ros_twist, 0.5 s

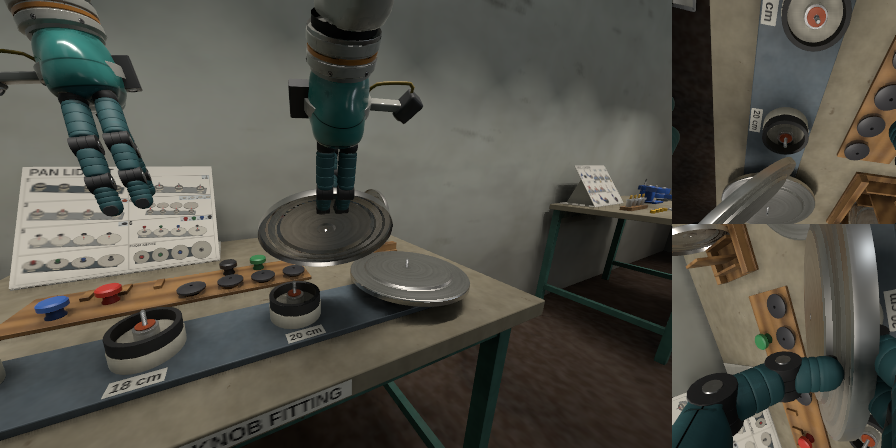R 502 -164 236, 64 -18 -75, -71 22 -66, 0, tips 0 21 122, 12 32 148, -12 32 149. L 541 59 235, 1 -20 -98, 99 13 -1, 126, tips 0 75 145, 12 -74 147, -12 -74 147. Base. Head -24 14. Camera 193 -38 263, 89 -39 -24, -40 -92 0

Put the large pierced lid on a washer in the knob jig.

right_twist: {linear: {x: -0.002, y: 0.010, z: -0.052}, angular: {x: -0.06, y: -0.48, z: 0.52}}
right_gripper: {position: 0.000}
right_thumb: {thumb_x: 0.000, thumb_y: 0.000, thumb_z: 0.000}
right_index: {index_x: 0.000, index_y: 0.000, index_z: 0.000}
right_middle: {middle_x: 0.000, middle_y: 0.000, middle_z: 0.000}
left_twist: {linear: {x: 0.000, y: 0.000, z: 0.000}, angular: {x: 0.00, y: 0.00, z: 0.00}}
left_gripper: {position: 0.126}
left_thumb: {thumb_x: 0.000, thumb_y: 0.000, thumb_z: 0.000}
left_index: {index_x: 0.000, index_y: 0.000, index_z: 0.000}
left_middle: {middle_x: 0.000, middle_y: 0.000, middle_z: 0.000}
cmd_vel: {linear: {x: 0.000, y: 0.000}, angular: {z: 0.000}}
head: {pan: 0.00, tilt: 0.00}
